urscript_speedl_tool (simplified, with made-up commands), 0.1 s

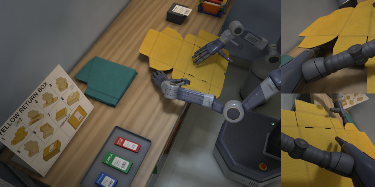R 394 1197 1166, -13 99 6, -89 -8 -45, 96, tips 122 1 31, 28 147 93, 5 153 102, -23 149 92, -43 118 91. L 118 1233 1008, 2 95 32, 36 29 -89, 96, tips 122 -1 31, 25 -135 106, 4 -156 100, -17 -137 105, -33 -114 95. Base. Camera 2008, -1 79 61, 100 1 0

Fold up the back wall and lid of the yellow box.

right: speedl(in_tool([0.001, -0.010, 0.004, 0.01, 0.08, 0.04]), a=5)
right: rq_move(0)
right: set_thumb([0.000, 0.000, 0.000])
right: set_index([0.000, 0.000, 0.000])
right: set_middle([0.000, 0.000, 0.000])
right: set_ring([0.000, 0.000, 0.000])
right: set_little([0.000, 0.000, 0.000])
left: speedl(in_tool([0.000, 0.000, 0.000, 0.00, 0.00, 0.00]), a=5)
left: rq_move(0)
left: set_thumb([0.000, 0.000, 0.000])
left: set_index([0.000, 0.000, 0.000])
left: set_middle([0.000, 0.016, 0.011])
left: set_ring([0.000, 0.000, 0.000])
left: set_little([0.000, 0.000, 0.000])
set_base([0.000, 0.000, 0.00])
